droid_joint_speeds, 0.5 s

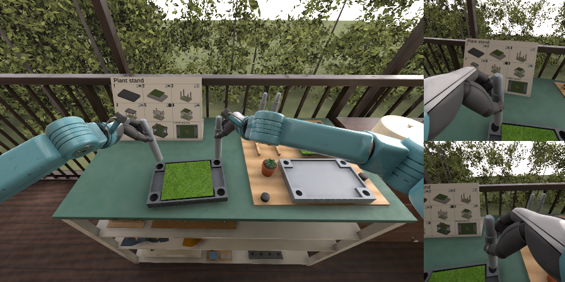R joints 79 33 -82 109 30 -63 119, 565 -26 198, 23 63 -74, 94 -35 0, 22, tips 15 28 124, 23 64 125, 6 65 125. L joints 49 57 -46 121 35 -63 101, 545 215 199, 33 -58 -75, -87 -50 1, 22, tips 15 -29 124, 23 -66 125, 6 -66 125. Torso joints 339. Base. Head 0 44. Camera 140 0 560, 72 0 -69, 0 -100 0

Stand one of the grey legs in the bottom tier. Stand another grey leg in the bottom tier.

[-0.10, -0.01, -0.01, -0.03, -0.13, 0.06, 0.04, 0.93, -0.002, 0.001, 0.000, 0.000, 0.000, 0.000, 0.000, 0.000, 0.000, -0.07, -0.01, -0.03, -0.01, -0.12, 0.02, 0.00, 0.93, 0.000, 0.000, 0.000, 0.000, 0.000, 0.000, 0.000, 0.000, 0.000, 0.000, 0.000, 0.001, 0.000, 0.00, 0.00]
